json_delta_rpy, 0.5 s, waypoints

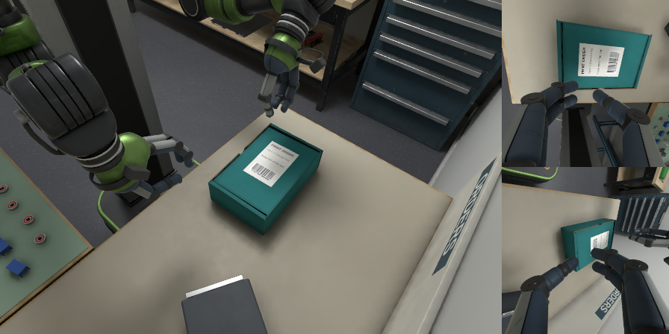R 474 -173 1006, 10 69 -71, -12 72 68, 18, tips 0 -19 145, 12 17 146, -12 17 147. L 492 85 992, 8 -20 -98, 3 -98 20, 21, tips 0 20 146, 12 -19 147, -12 -19 146. Base. Camera 787 -359 1447, -39 48 -78, 76 65 2

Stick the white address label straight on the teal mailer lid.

{"done": true}
